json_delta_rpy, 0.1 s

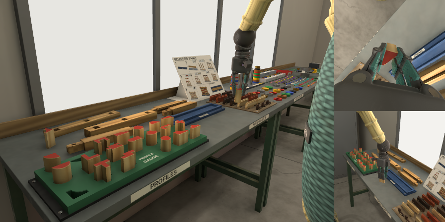R 395 -548 142, 0 -1 -100, 99 17 0, 26. Base. Camera 300 518 354, 37 -88 -29, -92 -39 1

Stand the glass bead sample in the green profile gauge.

{"arm": {"position": {"x": 15.2, "y": 23.1, "z": 1.1}, "rotation": {"roll": 0.0, "pitch": 0.1, "yaw": 5.8}, "grip": 0.14}}
